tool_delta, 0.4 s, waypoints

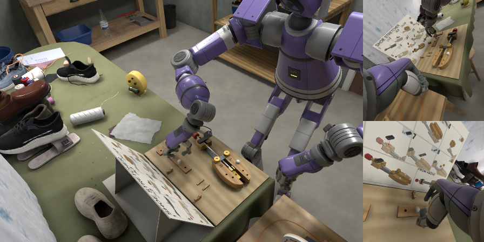R -73 801 663, 0 100 0, -98 0 -18, 14, tips 17 26 106, 17 68 108, 6 43 74, -10 40 66. L 274 724 481, 0 100 0, 100 0 -4, 0, tips 15 -42 124, 22 -51 126, 4 -50 125, -12 -51 122. Base. Camera 1595, -5 68 73, 100 8 0

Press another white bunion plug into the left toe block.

R501500536500499500494t500505500i500495500m500500500r500501499 L500500500t501496499i499504499m500500500r500499500
